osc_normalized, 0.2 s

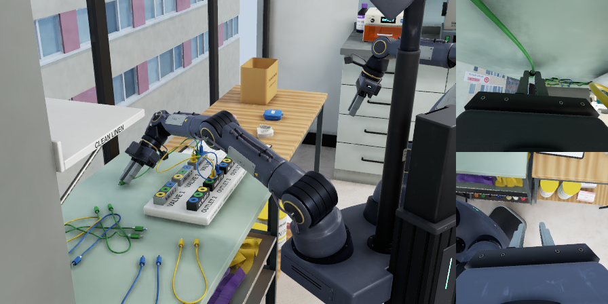R 332 -238 211, 26 26 -93, 71 -71 0, 30. L 657 434 27, -13 75 -64, -99 -17 0, 12. Base. Camera -785 1046 788, 75 -53 -40, -58 -82 -1

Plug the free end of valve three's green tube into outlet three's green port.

[0.000, 0.000, 0.000, 0.000, 0.000, 0.000, 0.45, -0.006, -0.001, 0.207, -0.016, -0.135, 0.053, 1.00, 0.000, 0.000, 0.000]
